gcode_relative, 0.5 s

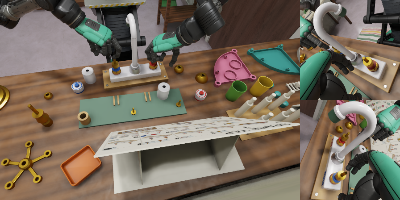R 404 -75 908, 0 0 -100, 30 95 0, 50, tips 15 14 124, 24 80 126, 6 79 125, -10 41 66, -21 39 59. L 471 118 904, 1 0 -100, 55 83 1, 49, tips 15 -15 125, 24 -79 125, 6 -79 125, -10 -40 66, -21 -39 60. Base. Camera 887 -40 1335, -52 15 -84, 22 98 5

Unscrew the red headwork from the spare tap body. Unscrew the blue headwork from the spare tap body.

T1 G91 G1 X6.2 Y24.2 Z-3.8 A-0.2 B0.1 C2.8 S50.2
T2 G91 G1 X-43.3 Y-5.1 Z8.1 A-0.3 B0.1 C-40.7 S49.9
